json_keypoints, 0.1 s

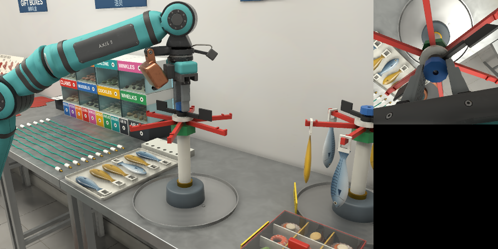R 701 -430 290, 0 0 -100, -7 -100 0, 34. Base. Camera 310 -1249 528, 42 85 -31, 89 -45 -3
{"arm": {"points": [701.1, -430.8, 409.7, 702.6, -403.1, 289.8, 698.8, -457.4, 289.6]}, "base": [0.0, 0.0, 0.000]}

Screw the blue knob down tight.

{"arm": {"points": [701.4, -431.2, 410.1, 703.2, -397.4, 290.3, 698.7, -463.7, 289.9]}, "base": [0.0, -0.1, 0.000]}
